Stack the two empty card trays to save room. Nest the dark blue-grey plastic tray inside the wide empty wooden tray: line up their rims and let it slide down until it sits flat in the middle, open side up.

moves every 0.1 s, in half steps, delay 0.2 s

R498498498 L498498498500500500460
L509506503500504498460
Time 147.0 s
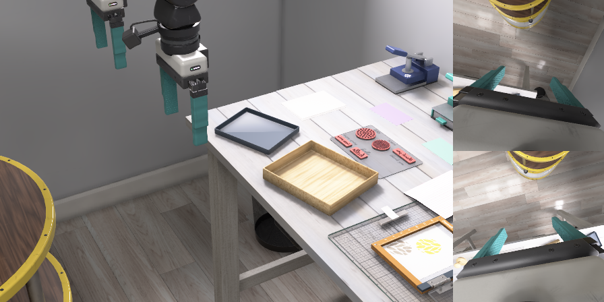C533 R481664517500600500453500589110e409564475 L436669602500600500454500589110e362565569

L528518507499510494460
L547532512499518492500
L562540516500524488460
L566544519499528484460
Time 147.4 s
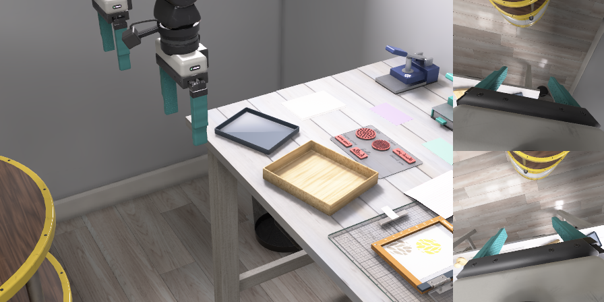C533 R481664517500600500453500589110e409564475 L440672603502600499458502591089e364566570

L566542517499532482466
L562542518499532482500
L560540516499532482500
L557538514499532482500
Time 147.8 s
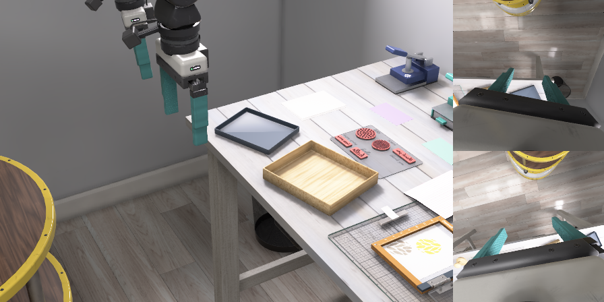C533 R481664517500600500453500589110e409564475 L455682607512599496480506598066e374571576

L557536512499534482500
L555536513499534482500
L553536513499532482500
L553538513499532482500
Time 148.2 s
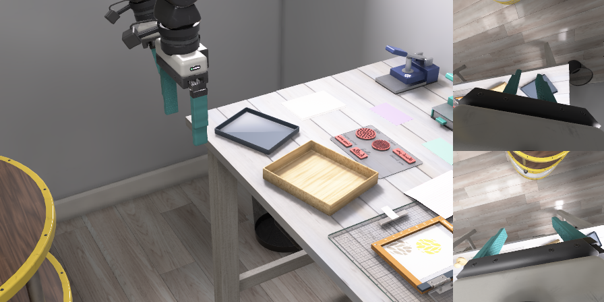C533 R481664517500600500453500589110e409564475 L469691611524596490509508599036e383579588

L555538513499532482500
L555540513499532482500
L555542513499532482500
L557548512499532484500
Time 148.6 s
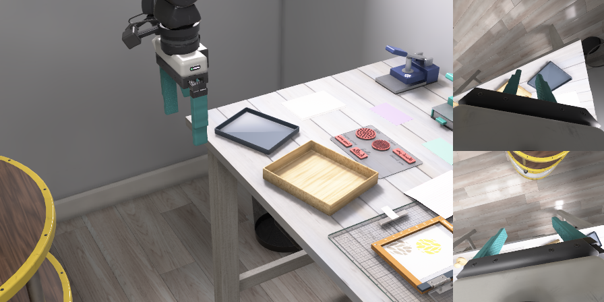C533 R481664517500600500453500589110e409564475 L481700614533593482534506594036e389590599

L559554512499532484500
L561558512499530484500
L557562514498524486500
L546558510498516490500
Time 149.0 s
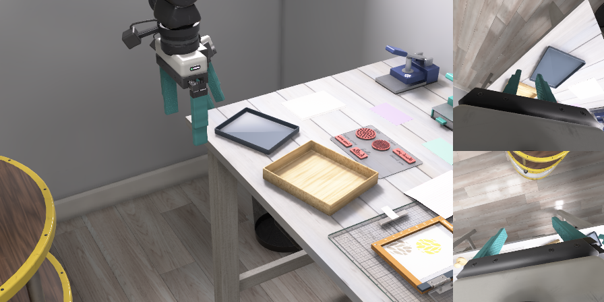C533 R481664517500600500453500589110e409564475 L493711617537589473554503584036e394603608

L530548509
L517530505
hold
hold
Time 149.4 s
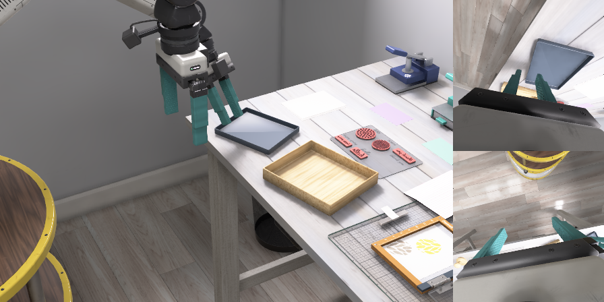C533 R481664517500600500453500589110e409564475 L502722619539587468562501578036e402620614

L498498498
hold
hold
hold
L497496496
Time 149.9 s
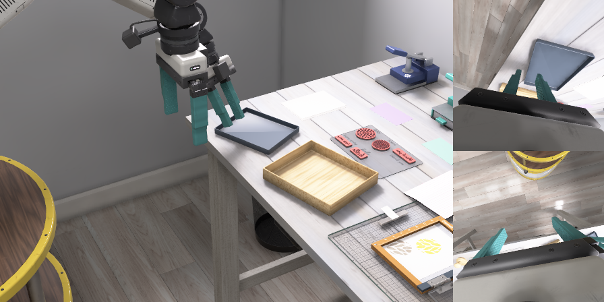C533 R481664517500600500453500589110e409564475 L503723619539587469562500578036e403622614

hold
L498496498
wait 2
L503508495
L508520490
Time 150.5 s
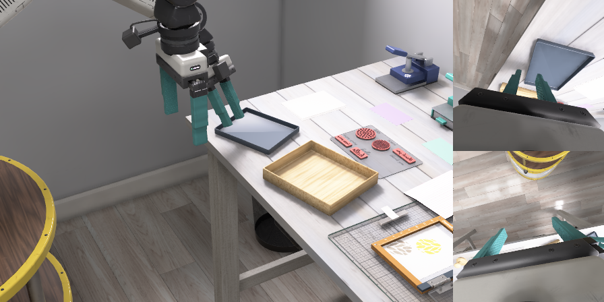C533 R481664517500600500453500589110e409564475 L502723619539587469562500578036e403621614

L510528488
L508530488502502500500
L505530491
L503526495500500498500
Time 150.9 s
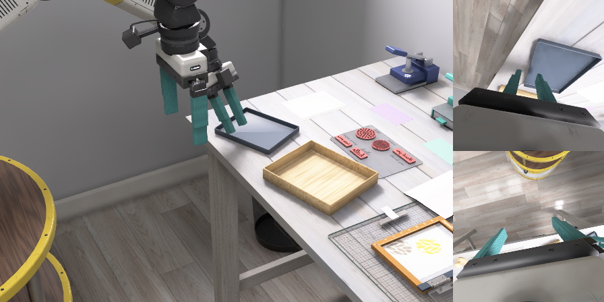C533 R481664517500600500453500589110e409564475 L504728618539587469562500578036e405624614

L500520498
L498514500
L498508498
hold
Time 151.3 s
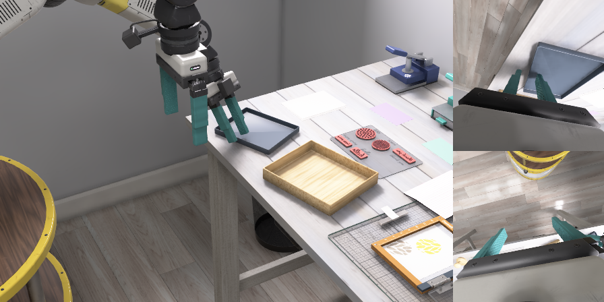C533 R481664517500600500453500589110e409564475 L505733617539586469563500578036e406628614

hold
hold
L500498498500500500464
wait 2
L498498500
hold
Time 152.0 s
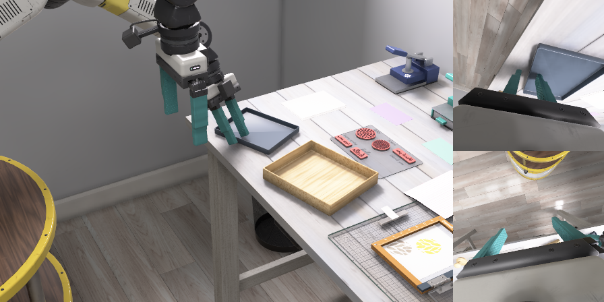C533 R481664517500600500453500589110e409564475 L505734617539586469563500578036e406629614

hold
hold
hold
L498490498
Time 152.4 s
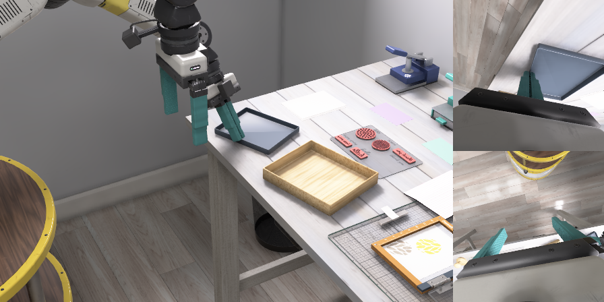C533 R481664517500600500453500589110e409564475 L505734617539586469563500578002e406629614

L498476498
L499460496
L501448494
L510444478500502500500
L525452455500504500500
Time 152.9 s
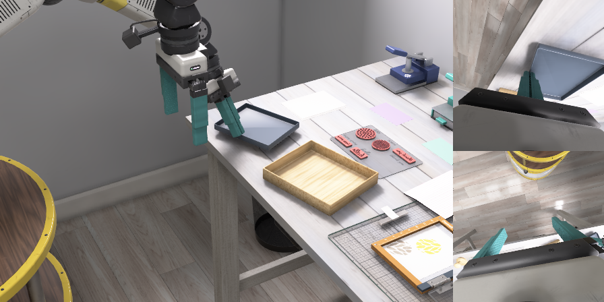C533 R481664517500600500453500589110e409564475 L505730617539586469562500578002e405626614

L538466437500506500500
L545484423500506500500
L551496418500506498500
L550500416502508498500
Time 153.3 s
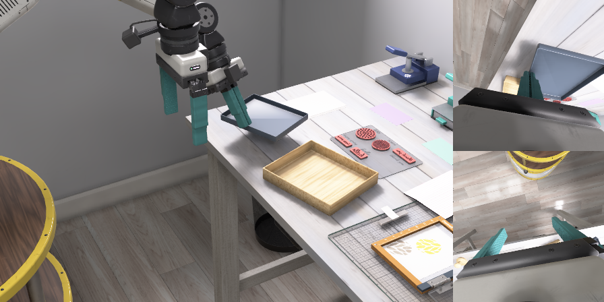C533 R481664517500600500453500589110e409564475 L510720608538587468565500576002e408621609

L550498416502508500500
L550498416500506500500
L549500418500506498500
R498500500 L545504423500506498500
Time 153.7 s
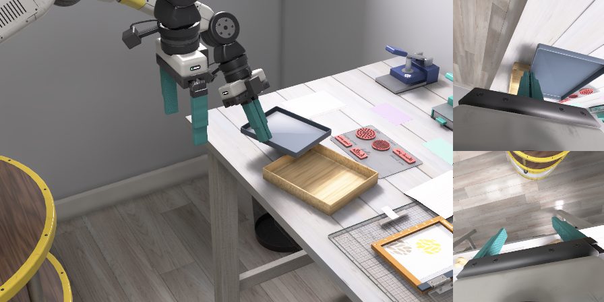C533 R481664517500600500453500589110e409564475 L522720590536587466569500573002e418624599

L541506432500504498500
L534510441500504498500
L528510452
L520508464
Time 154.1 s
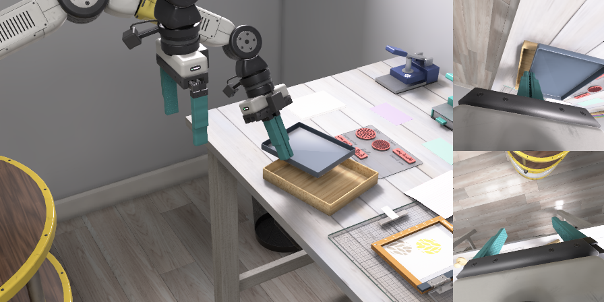C533 R481664517500600500453500589110e409564475 L532721574535586464572500570002e426630589

L512504478
L505500491
hold
hold
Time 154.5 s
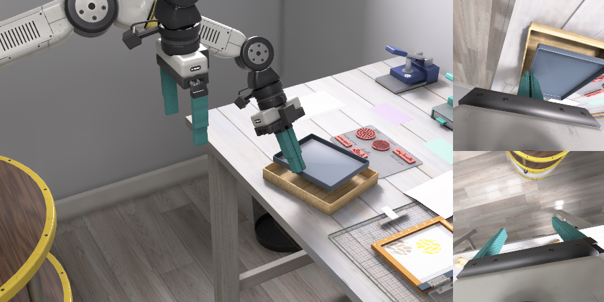C533 R481664517500600500453500589110e409564475 L538723566535586464572500569002e431634583

hold
hold
hold
L496498501
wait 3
L496508501
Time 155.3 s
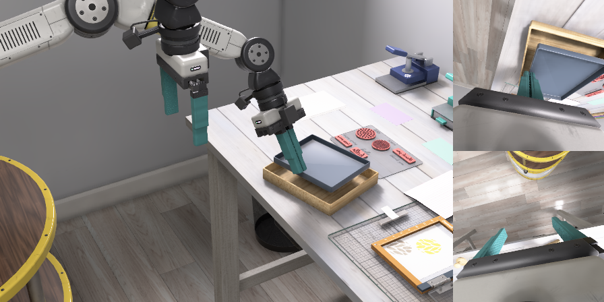C533 R481664517500600500453500589110e409564475 L538723565535586464572500569002e431634583

L496518503
L496526503
L498526500
L498524500502500500500
L498522500
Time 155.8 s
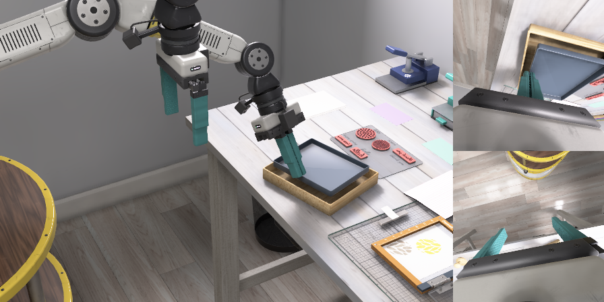C533 R481664517500600500453500589110e409564475 L538728566535586463572500569002e431637584

L498516500
L498512500
hold
hold
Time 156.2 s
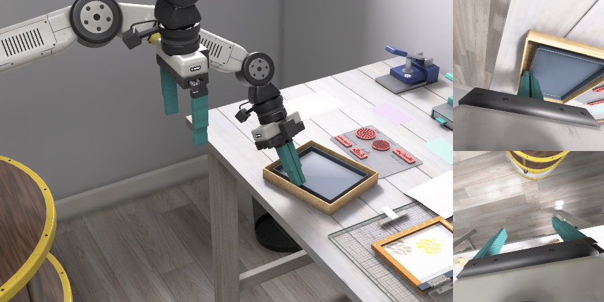C533 R481664517500600500453500589110e409564475 L538732566535587464573499569002e432640584

hold
L496500499500500500510
L498500498500502500506
hold
L498498498500500500500
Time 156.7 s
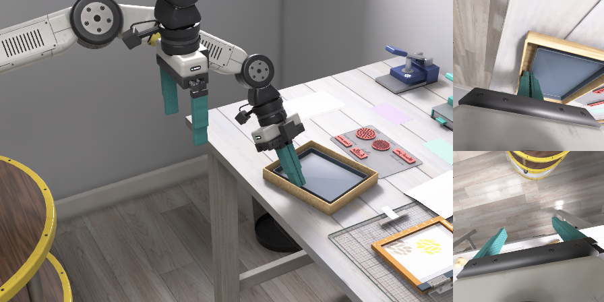C533 R481664517500600500453500589110e409564475 L538733566535586464573499569002e432640584

hold
hold
hold
hold
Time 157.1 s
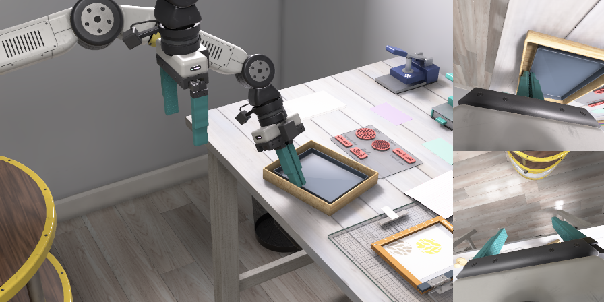C533 R481664517500600500453500589110e409564475 L538733566535586464573499569005e432641584

L496498501
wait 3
L498488500
L498478498
L498470498
L498464500
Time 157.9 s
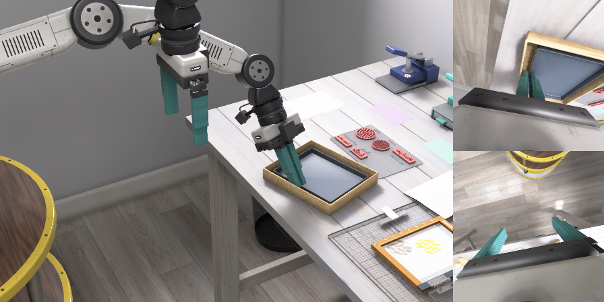C533 R481664517500600500453500589110e409564475 L538733566535587464573499569005e432640584

L498458500
L496460499
L496474499
hold
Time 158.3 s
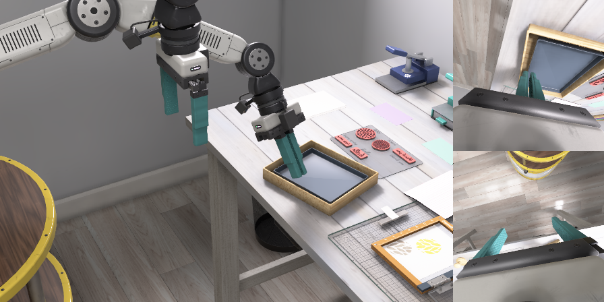C533 R481664517500600500453500589110e409564475 L538725566535586464573499569005e431635583

hold
hold
L492468499500500500540
L484440499500500500540
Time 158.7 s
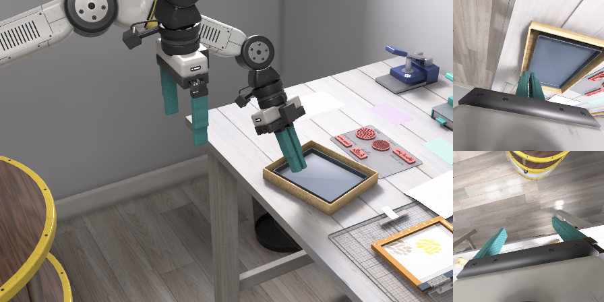C533 R481664517500600500453500589110e409564475 L538722566535587464573499569005e431634583

L463426496500500500540
L444432494500500500540
L442442494500500500540
L450460494500500500540
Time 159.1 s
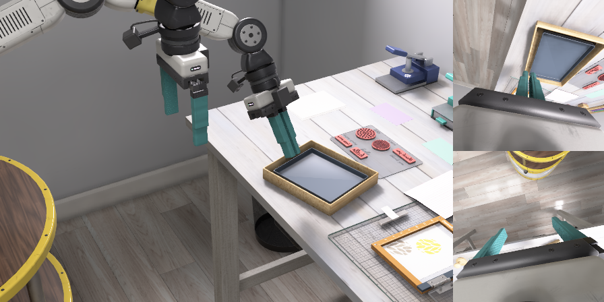C533 R481664517500600500453500588110e409564475 L530709565535586464573499569018e424618586

L471478495498500502530
hold
hold
hold
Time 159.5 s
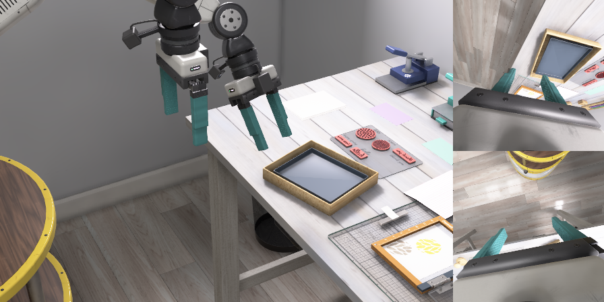C533 R481664517500600500453500589110e409564475 L524703564535587464572500569070e418610587

hold
hold
hold
hold
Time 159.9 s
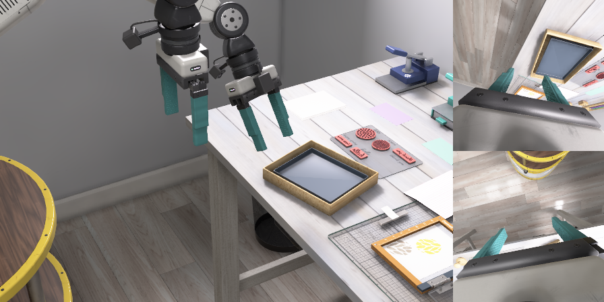C533 R481664517500600500453500589110e409564475 L524703564534587464573500569069e419611587

hold
hold
hold
hold
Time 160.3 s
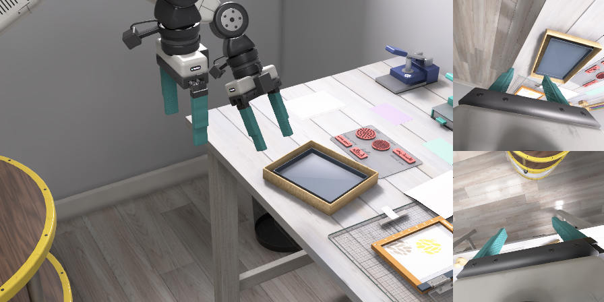C533 R481664517500600500453500589110e409564475 L524703564534587464573500569069e419611587

done
